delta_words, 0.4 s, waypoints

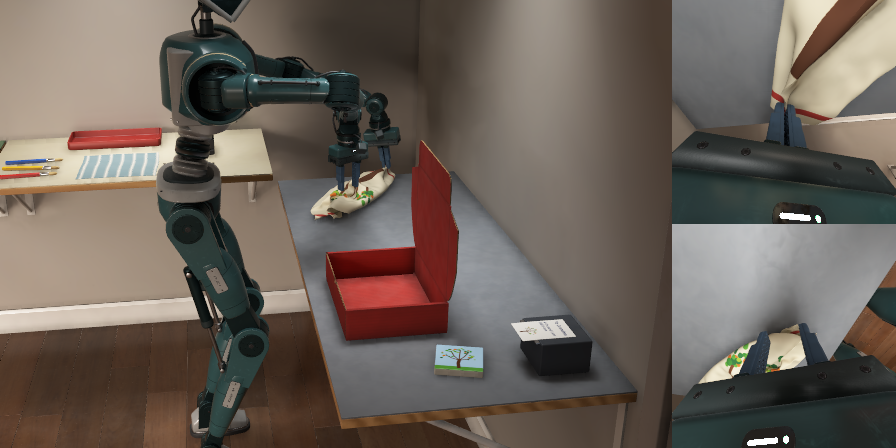R 30 875 2448, -1 100 0, -79 -1 -62, 42. L 160 942 2828, 16 99 3, -94 15 30, 3. Base. Camera 996, 0 38 93, 100 1 0

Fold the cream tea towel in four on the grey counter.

L right 1 near 1 open 3 B500500500
